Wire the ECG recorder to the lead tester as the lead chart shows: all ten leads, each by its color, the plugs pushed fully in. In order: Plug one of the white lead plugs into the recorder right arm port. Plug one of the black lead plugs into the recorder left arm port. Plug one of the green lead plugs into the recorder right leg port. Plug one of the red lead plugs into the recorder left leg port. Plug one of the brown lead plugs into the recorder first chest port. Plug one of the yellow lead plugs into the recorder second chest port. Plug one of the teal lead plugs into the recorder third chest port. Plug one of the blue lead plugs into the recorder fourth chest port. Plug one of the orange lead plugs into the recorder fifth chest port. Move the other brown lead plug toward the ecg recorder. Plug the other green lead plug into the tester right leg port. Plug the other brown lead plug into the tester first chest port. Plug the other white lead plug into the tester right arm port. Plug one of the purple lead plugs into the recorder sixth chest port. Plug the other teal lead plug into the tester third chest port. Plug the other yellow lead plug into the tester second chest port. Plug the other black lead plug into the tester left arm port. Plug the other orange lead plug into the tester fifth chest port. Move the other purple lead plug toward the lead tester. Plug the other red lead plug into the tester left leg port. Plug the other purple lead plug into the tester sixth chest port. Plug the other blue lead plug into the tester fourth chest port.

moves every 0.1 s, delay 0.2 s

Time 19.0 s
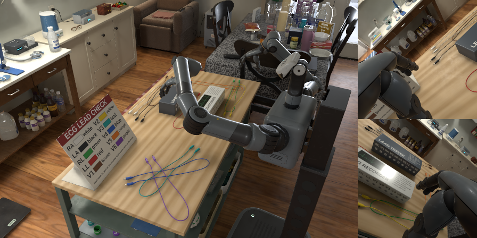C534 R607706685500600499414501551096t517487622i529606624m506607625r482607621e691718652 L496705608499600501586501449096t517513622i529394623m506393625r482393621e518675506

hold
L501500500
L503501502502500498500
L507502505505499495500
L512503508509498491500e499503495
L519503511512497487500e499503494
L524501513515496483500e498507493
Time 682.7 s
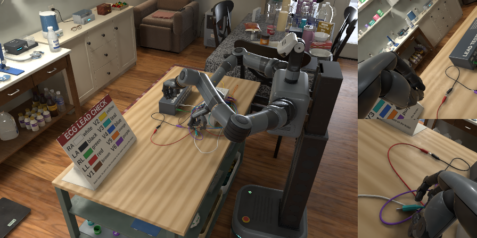C534 R528772622501595468404510525011t517527608i526566609m506544575r487540567e593695705 L492704604487598515565520427000t515459622i524448625m506449625r487449621e558682502

hold
hold
R499501499504496500500
R497501498508493501500
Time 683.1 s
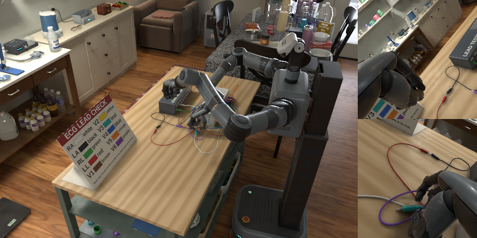C534 R528772622501595468404510525011t517527608i526566609m506544575r487540567e593695705 L492704604487598515565520427000t515459622i524448625m506449625r487449621e558682502

R496501497510493501500
R495502498510493501500
R496502498510492501500
R497502498509493501500
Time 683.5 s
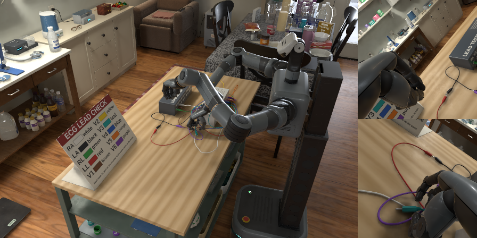C534 R527772621503598479402506517011t517527608i526566609m506544575r487540567e590694702 L492704604487598515565520427000t515459622i524448625m506449625r487449621e558682502

R498504498506496501500
R499506500
R500504500
hold
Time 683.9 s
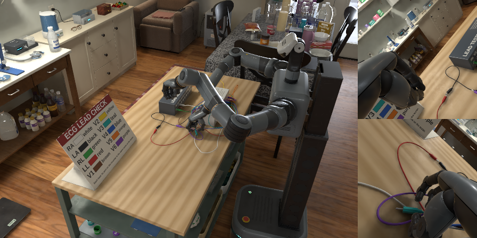C534 R525774621503600490400504509011t517527608i526566609m506544575r487540567e587693698 L492704604487598515565520427000t515459622i524448625m506449625r487449621e558682502

hold
hold
R500501500
R500503501
R500504501
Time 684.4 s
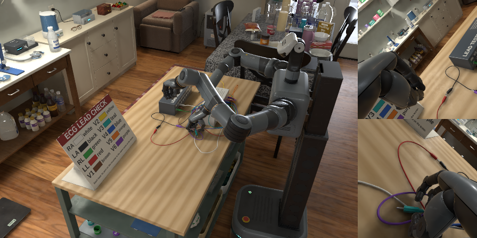C534 R525775621503600490401503509011t517527608i526566609m506544575r487540567e587693698 L492704604487598515565520427000t515459622i524448625m506449625r487449621e558682502

R500504500
R501504500
hold
R500500500
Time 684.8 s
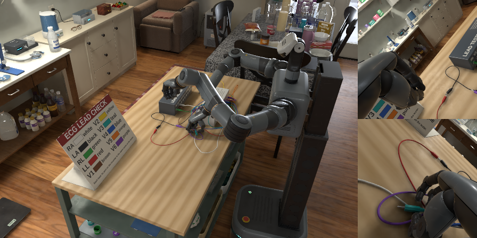C534 R525776621503599490401504509011t517527608i526566609m506544575r487540567e587694697 L492704604487598515565520427000t515459622i524448625m506449625r487449621e558682502

hold
hold
hold
Rt500504500i499495500
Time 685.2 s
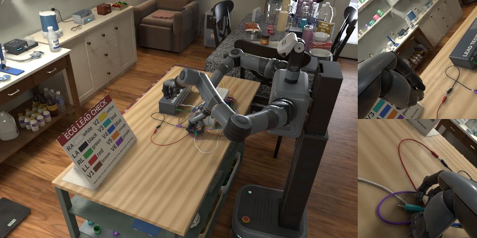C534 R525777621503599490401504509011t517527608i526566609m506544575r487540567e587694697 L492704604487598515565520427000t515459622i524448625m506449625r487449621e558682502

R500500500500500501500
Ri499495500
Rt500502500i499495500 Li500502500
Rt500502500i499495500
